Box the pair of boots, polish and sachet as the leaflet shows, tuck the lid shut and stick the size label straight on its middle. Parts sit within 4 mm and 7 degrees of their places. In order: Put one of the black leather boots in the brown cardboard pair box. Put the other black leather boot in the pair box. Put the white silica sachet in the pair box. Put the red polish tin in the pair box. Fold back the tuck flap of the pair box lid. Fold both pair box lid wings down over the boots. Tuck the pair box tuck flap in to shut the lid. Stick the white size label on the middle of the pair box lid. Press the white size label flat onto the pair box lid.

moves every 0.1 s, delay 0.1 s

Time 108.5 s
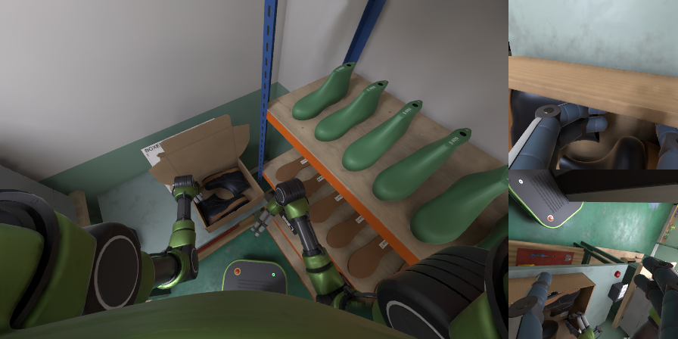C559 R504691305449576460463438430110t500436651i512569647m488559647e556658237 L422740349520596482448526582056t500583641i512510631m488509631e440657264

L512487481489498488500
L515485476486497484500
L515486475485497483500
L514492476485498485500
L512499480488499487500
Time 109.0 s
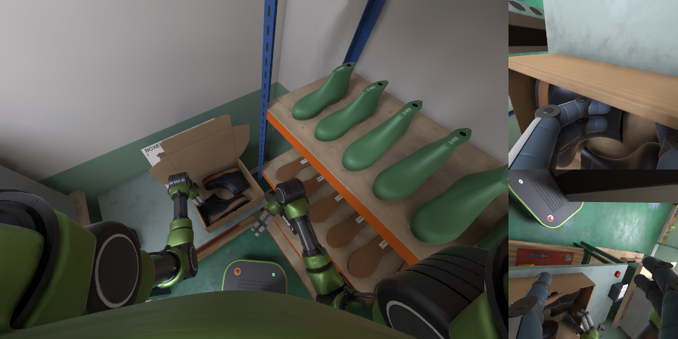C559 R504691305449576460463438430110t500436651i512569647m488559647e556658237 L427735341537587468452547574057t500583641i512510631m488509631e439657265

L509505485492499491500
L505509490495499495500
L504510494
L502510497
L500507501
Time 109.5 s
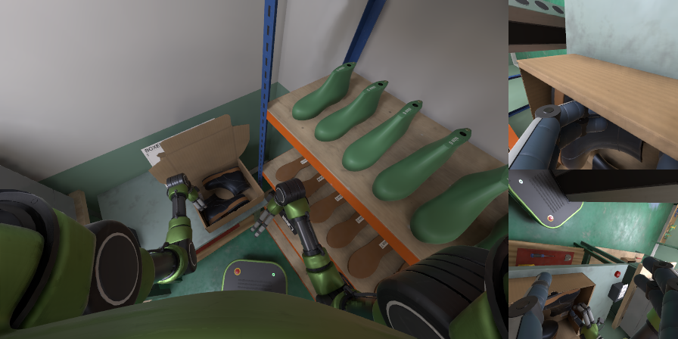C559 R504691305449576460463438430110t500436651i512569647m488559647e556658237 L431737336546580460457559568057t500583641i512510631m488509631e438657267

L498504503
L496501506
L496500507
L496499507
L496499507
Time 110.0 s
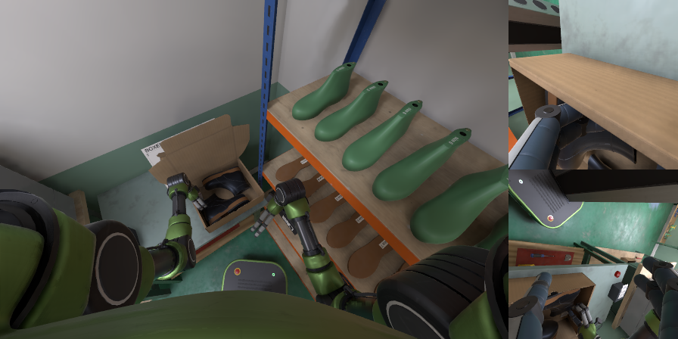C559 R504691305449576460463438430110t500436651i512569647m488559647e556658237 L430739338546580460457559568056t500583641i512510631m488509631e437656270

L496499506
L496499506
hold
hold
hold
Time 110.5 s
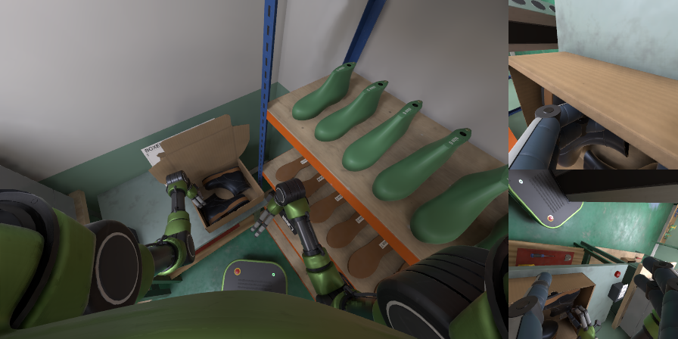C559 R504691305449576460463438430110t500436651i512569647m488559647e556658237 L428739340546580460457559568056t500583641i512510631m488509631e436656273

hold
L501496498502500502500
L502494498503500505500
L500494501505500507500
L497496506505500508500
L495500507504500506500
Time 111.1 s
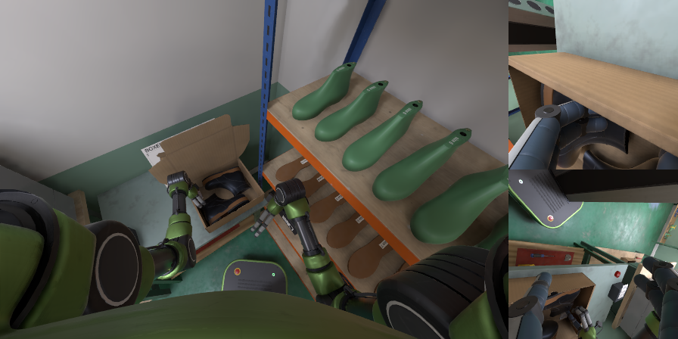C559 R504691305449576460463438430110t500436651i512569647m488559647e556658237 L428738341542583463454554570056t500583641i512510631m488509631e437656270

L496502505502500504500
L498504502
L499504501
hold
L500501499
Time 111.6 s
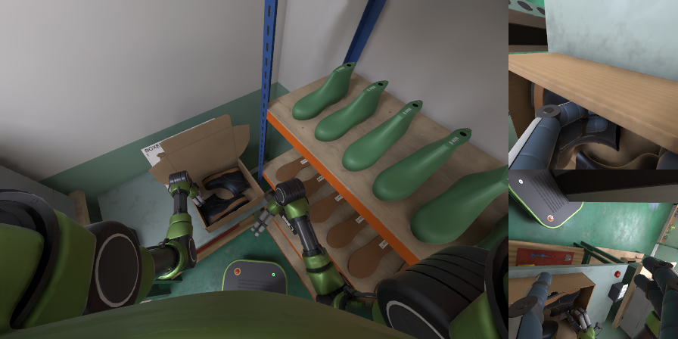C559 R504691305449576460463438430110t500436651i512569647m488559647e556658237 L427739343538586465451550571056t500583641i512510631m488509631e438656270

hold
hold
L501500499
L501501499
hold
L500501499
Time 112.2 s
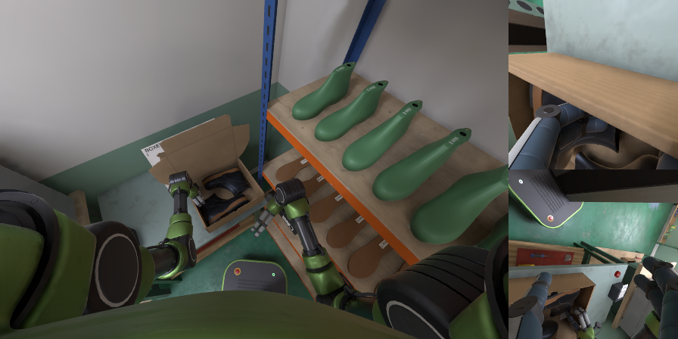C559 R504691305449576460463438430110t500436651i512569647m488559647e556658237 L427740343538586465451550571056t500583641i512510631m488509631e437656270

L500501499
L500502499
Lt500501501
L500499499t500498502
L501499499
Lt500499500
hold
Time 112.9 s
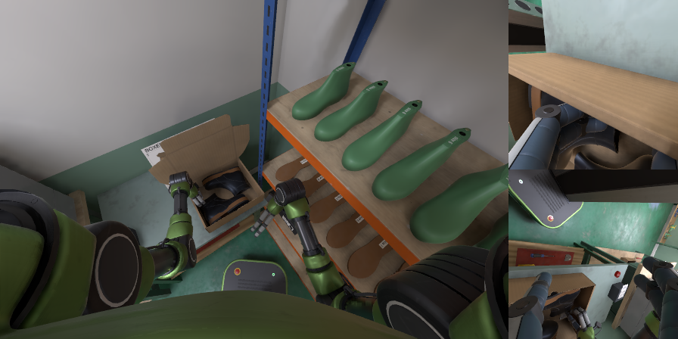C559 R504691305449576460463438430110t500436651i512569647m488559647e556658237 L426740343537586466451550572056t500582643i512510631m488509631e437656271

hold
hold
L501500500
L500500502t500500501
L500500503
L500500504
